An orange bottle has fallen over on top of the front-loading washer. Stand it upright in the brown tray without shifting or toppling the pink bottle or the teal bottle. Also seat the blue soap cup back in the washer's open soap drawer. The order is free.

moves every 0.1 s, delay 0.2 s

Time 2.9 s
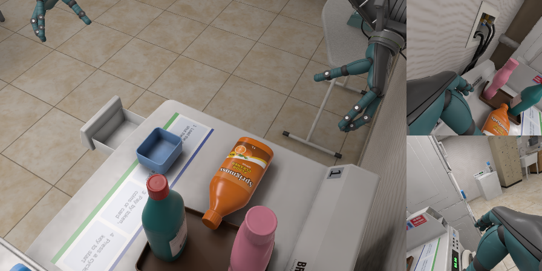C552 R408629434540556427412500452096t515488623i521606624m504606625r487607622e402642564 L561626367420560489473480594096t515512623i521394624m504394625r487393622e635650454

hold
Rm500498500
Ri498500500m500481499r500489501
Ri496500500m500456485r500458494
Ri495500500m502444462r502436467
Rm502458456r503449447
Ri498500500m502482468r502477457
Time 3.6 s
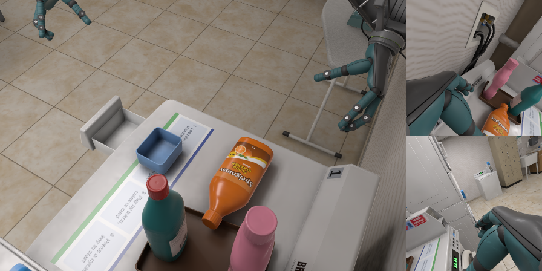C552 R408629434540556427412500452081t515488623i517606624m504562610r488563614e402642564 L561626367420560489473480594096t515512623i521394624m504394625r487393622e635650454

Rr501496479
Rm500499494r500499493
Rt500501500i500499500m500500496r500500495
R501501499500500497500t500504501i500496501r500501496
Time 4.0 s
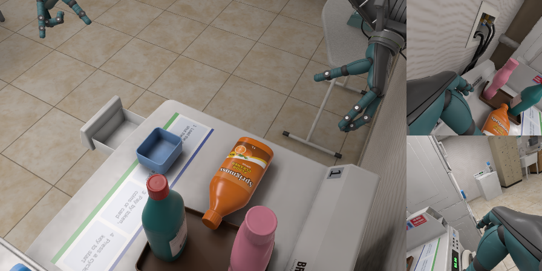C552 R408629434540556427412500452072t515488623i516605624m506544578r490539570e402642564 L561626367420560489473480594096t515512623i521394624m504394625r487393622e635650454

R503502497499501493500t500511503i500490503m500500497r500500497
R504504494499502488500t500500501i500501500m500500499r500500499
R506506492498503484500
R507506491498503481500
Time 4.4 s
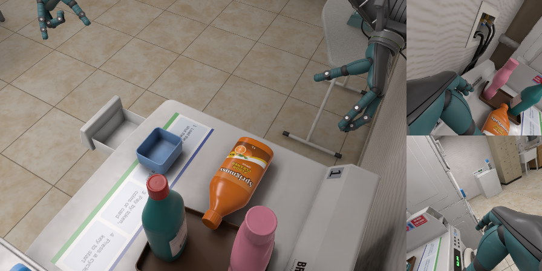C552 R409630433544551426412508453062t515495625i516599626m506544574r490540566e403644563 L561626367420560489473480594096t515512623i521394624m504394625r487393622e635650454

R508506491498504480500
R508506491499504479500t500499500
R509506490500504479500
R509506490500503480500
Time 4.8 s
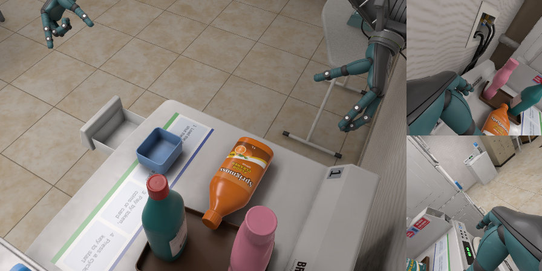C552 R413632429552536423415531457069t515490623i516604624m506544574r490540566e406650559 L561626367420560489473480594096t515512623i521394624m504394625r487393622e635650454

R509506490500504480500
R509506491501504480500
R509505490501504480500e512514486
R509505490502504480500e512514485
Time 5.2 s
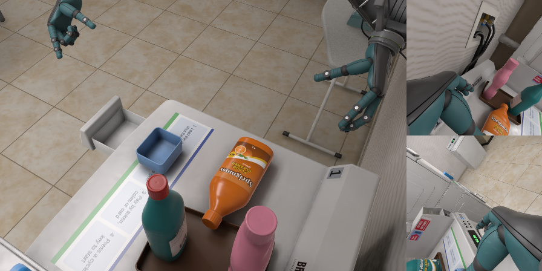C552 R417633425557520420425554461070t515489623i516604624m506544574r490540566e410655554 L561626367420560489473480594096t515512623i521394624m504394625r487393622e635650454

R509505490502504480500
R510505490502504480500
R510505490503504480500
R510504490504504480500
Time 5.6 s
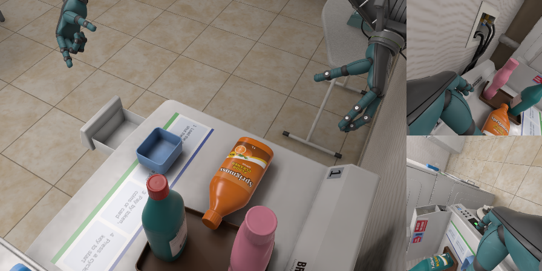C552 R420635421556506417442574466070t515490623i516604624m506544574r490540566e415660548 L561626367420560489473480594096t515512623i521394624m504394625r487393622e635650454

R510504490504505480500
R510504490504505480500
R511504490504505481500
R511503490505504481500
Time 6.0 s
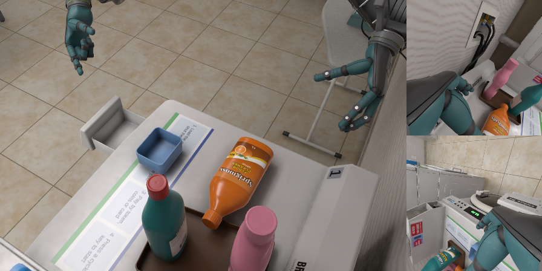C552 R425636416550494414467591475070t515490623i516604624m506544574r490540566e419663542 L561626367420560489473480594096t515512623i521394624m504394625r487393622e635650454

R511504490506504481500
R511503490507505481500
R511503490507505481500e514506483
R512503490507505481500
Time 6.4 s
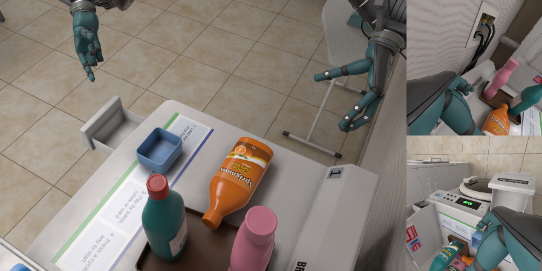C552 R428637412543490410488598483070t515490623i516604624m506544574r490540566e423665536 L561626367420560489473480594096t515512623i521394624m504394625r487393622e635650454

R512503490507505481500
R511502490508506482500
R511502490508506482500
R512502489509506482500
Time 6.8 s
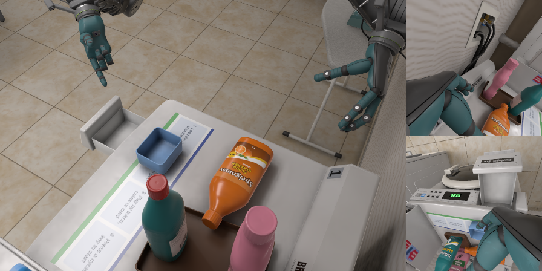C552 R433639408534489406513599493070t515490623i516604624m506544574r490540566e428667529 L561626367420560489473480594096t515512623i521394624m504394625r487393622e635650454

R513502489509505483500
R512502490510506483500
R512502490510506483500
R512502490510506483500
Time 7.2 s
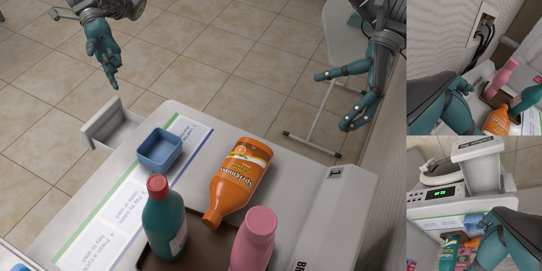C552 R438640403522495403540591505070t515490623i516604624m506544574r490540566e432667523 L561626367420560489473480594096t515512623i521394624m504394625r487393622e635650454

R512502490511506484500e503496486
R512502490511507484500e497493488
R512501490511507484500e492490491
R512502490512507485500e494490490
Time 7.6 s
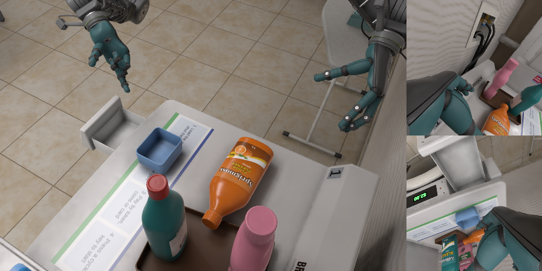C552 R442641399515505401558580512070t515490623i516604624m506544574r490540566e434666517 L561626367420560489473480594096t515512623i521394624m504394625r487393622e635650454

R512502490512508485500e497491488
R512502490512508485500e496491488
R512503490512508486500e495489489
R511503490513508486500e492487489
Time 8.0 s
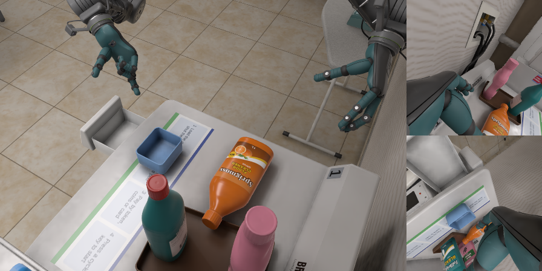C552 R447642395506519402576563517070t515490623i516604624m506544574r490540566e432662513 L561626367420560489473480594096t515512623i521394624m504394625r487393622e635650454

R511503490513509486500e497489488
R511504490513509487500e498490488
R512505490513509487500e498489488
R511506489513510487500e495488489
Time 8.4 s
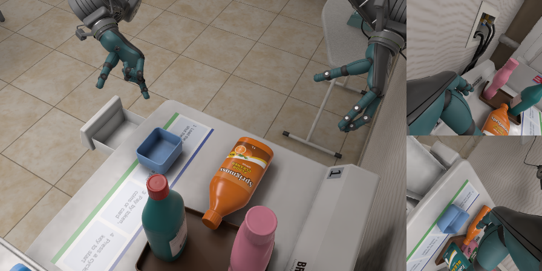C552 R451644391500536407588544517070t515490623i516604624m506544574r490540566e430657508 L561626367420560489473480594096t515512623i521394624m504394625r487393622e635650454

R510506489513511488500e496487489
R511507490513511488500e496487490
R512507490513511488500e494485490
R511509489513511489500e493484491
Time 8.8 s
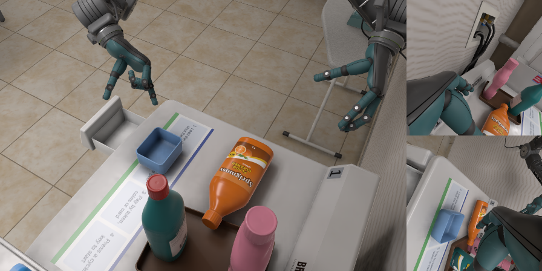C552 R456647387494553415596525509070t515490623i516604624m506544574r490540566e428652503 L561626367420560489473480594096t515512623i521394624m504394625r487393622e635650454

R510509489512512489500e496486490
R510511489512513489500e497486490
R511512489512513489500e496484490
R509513489512513490500e500486490
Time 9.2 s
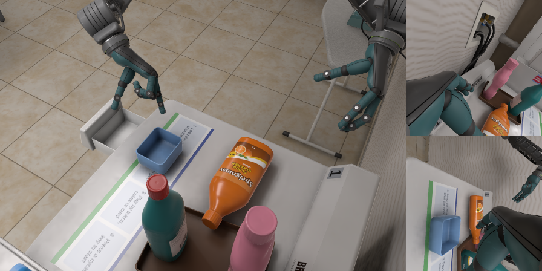C552 R460652383491568428599509496070t515490623i516604624m506544574r490540566e427646499 L561626367420560489473480594096t515512623i521394624m504394625r487393622e635650454

R509514489511513490500e507493489
R510515489511514490500
R510516489511515490500
R509515488510515491500
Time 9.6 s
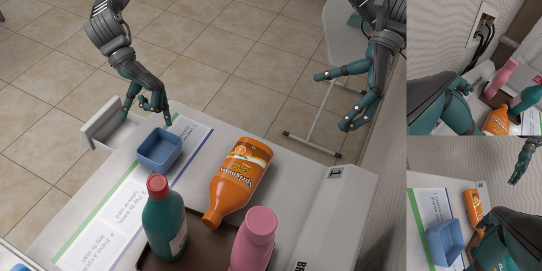C552 R464658379489581442597497477070t515490623i516604624m506544574r490540566e429642495 L561626367420560489473480594096t515512623i521394624m504394625r487393622e635650454

R508516489509514492500
R507514491508512493500
R505510493506510495500
R503505496503506497500
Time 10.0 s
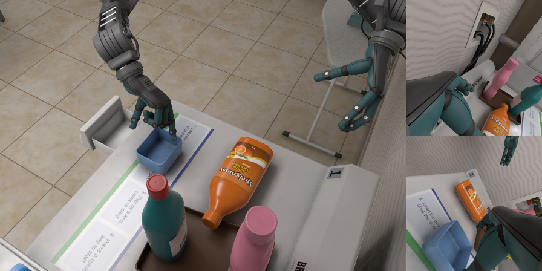C552 R467665375489589456590490458070t515490623i516604624m506544574r490540566e434642490 L561626367420560489473480594096t515512623i521394624m504394625r487393622e635650454

R501502498
hold
hold
R500501500
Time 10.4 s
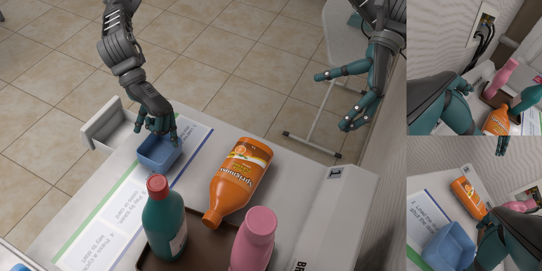C552 R468666374489591459588489453070t515490623i516604624m506544574r490540566e435642490 L561626367420560489473480594096t515512623i521394624m504394625r487393622e635650454

R501507499
R503515499
R503520499
R502521499
R501519499
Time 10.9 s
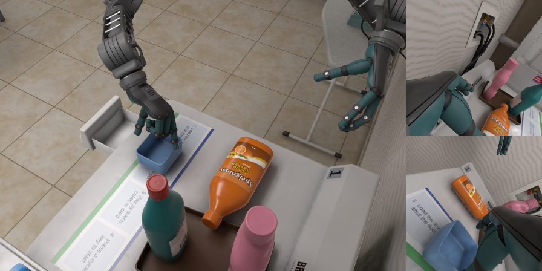C552 R469670374489591459588489453070t515490623i516604624m506544574r490540566e437643490 L561626367420560489473480594096t515512623i521394624m504394625r487393622e635650454

R501515500
R500508500
hold
hold
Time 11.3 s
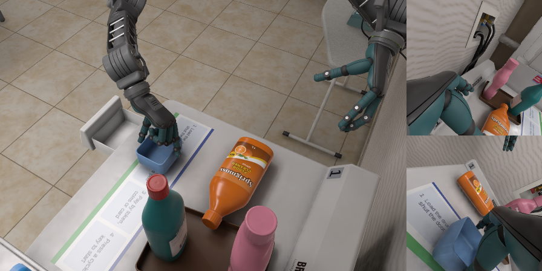C552 R469677374489591459588489453070t515490623i516604624m506544574r490540566e438645490 L561626367420560489473480594096t515512623i521394624m504394625r487393622e635650454

Rt500508501i500495501
hold
Rt500507501i500493501
Rt499505500i499494500
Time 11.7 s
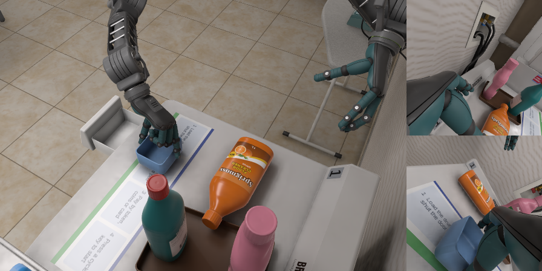C552 R469677374489591459588489453061t515496624i516600625m506544574r490540566e438645490 L561626367420560489473480594096t515512623i521394624m504394625r487393622e635650454

Rt500505501i500495501
Rt500518501i500484502m500500498r500501498
Rt501530500i501472501m500500497r500500497
Rt501534499i501467500r500500497
Rt502535498i502468499m500500497r500500497
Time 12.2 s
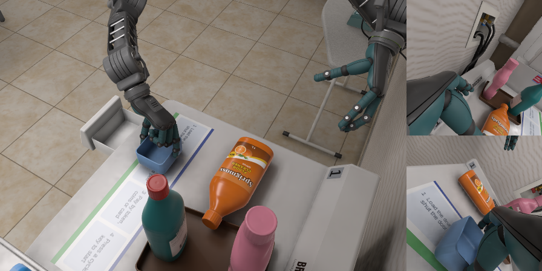C552 R469677374489591459588489453056t515499625i515595626m506544573r490540565e438645490 L561626367420560489473480594096t515512623i521394624m504394625r487393622e635650454

Rm500500497r500500497
Rt502536498m500500497r500500497
Rt502535498m500500497r500501497
hold
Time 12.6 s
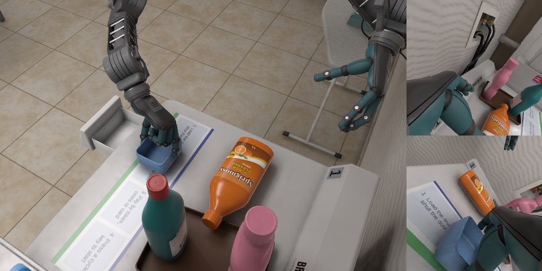C552 R469677374489591459588489453055t515499625i515593626m506544569r490540561e438645490 L561626367420560489473480594096t515512623i521394624m504394625r487393622e635650454

R500498501m501500497r500501497
R498489503
R494480507m500500497r500501498
R483480518
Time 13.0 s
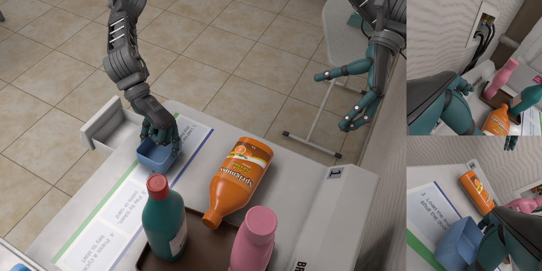C552 R468674375489591459588489453055t515499625i516593626m507544565r490542557e437645491 L561626367420560489473480594096t515512623i521394624m504394625r487393622e635650454

R471487531
R463495541m500501499r500501499
R462498544
R462501543
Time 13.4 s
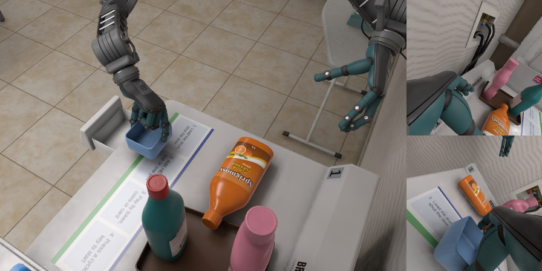C552 R459670385489590459588489453055t515499625i516593626m506544563r490543556e427647500 L561626367420560490473480594096t515512623i521394624m504394625r487393622e635650454

R462503543500499500500
R462504542
R465504539
R473503530
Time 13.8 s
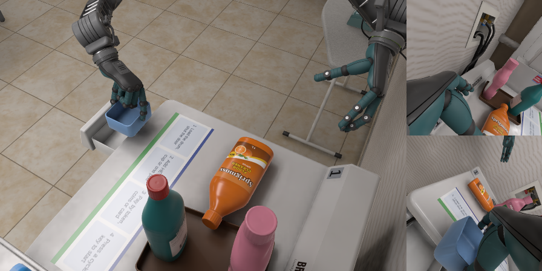C552 R443670403489590458588489454055t515499625i516593626m506545563r490543555e416651518 L561626367420560490473480594096t515512623i521394624m504394625r487393622e635650454

R482503520
R490502510
hold
hold
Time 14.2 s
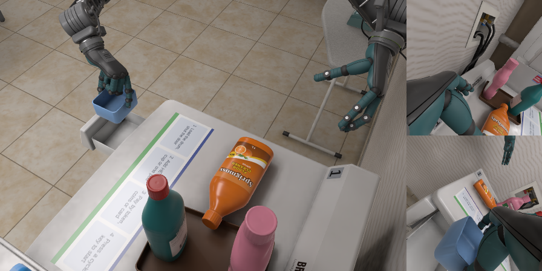C552 R435672412489590458588489454055t515499625i516593626m506545563r490543555e412651527 L561626367420560490473480594096t515512623i521394624m504394625r487393622e635650454

R500499499501500500500
hold
hold
R500512500500501501500e504507502
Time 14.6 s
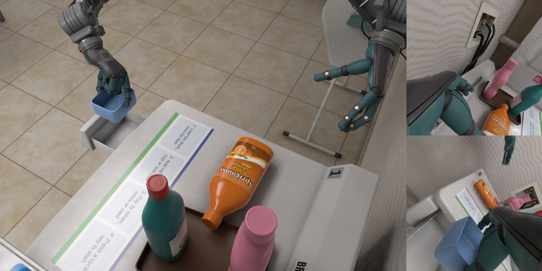C552 R434672412489591459588489454055t515499625i516593626m506545563r490543555e411651527 L561626367420560489473480594096t515512623i521394624m504394625r487393622e635650454

R499524500
R500538500501501501500
R499544500500501502500
R500549500
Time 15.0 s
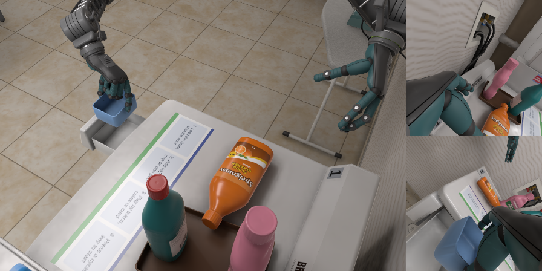C552 R434680412488591460587490453055t515499625i516593626m506545563r490543555e413654528 L561626367420560489473480594096t515512623i521394624m504394625r487393622e636650454

R501549500t503535498
R501542499
R502535499
R501527500
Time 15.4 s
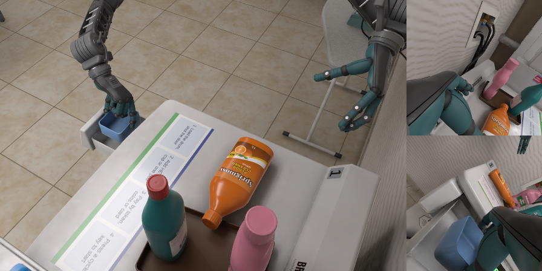C552 R434701411487590459587491452055t516499625i516593626m506545563r490543555e418659529 L561626367420560489473480594096t515512623i521394624m504394625r487393622e636650454

R501521500
R500517500
R500515500
R500510501
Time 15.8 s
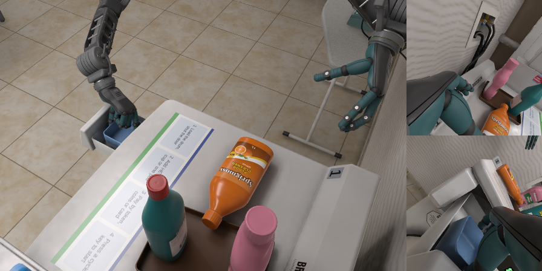C552 R435709411487590459587491452055t516499625i516593626m506545563r490543555e420662529 L561626367420560489473480594096t515512623i521394624m504394625r487393622e636650454

hold
hold
Rt501518501i501485501
Rt500499500i500499500
Rt500498500i500502500
